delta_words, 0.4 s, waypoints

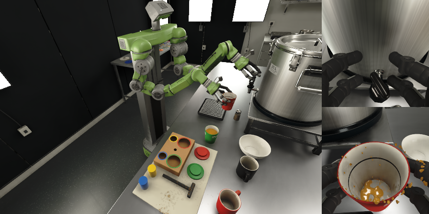R 383 548 758, 73 50 -47, -54 0 -84, 69, tips 18 -45 146, 18 40 146, -18 39 146, -18 -41 147. L 555 433 832, 70 58 -42, -51 0 -86, 33, tips 18 25 146, 18 -25 147, -18 -25 147, -18 25 147. Base. Camera 751, -5 60 79, 100 8 0

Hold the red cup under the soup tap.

R right 55 down 26 away 82 ccw 7 close 15t500508500i500486498m500487498r500515498 L right 0 open 1t500500500i500500499m500500499r500499499 B500500500
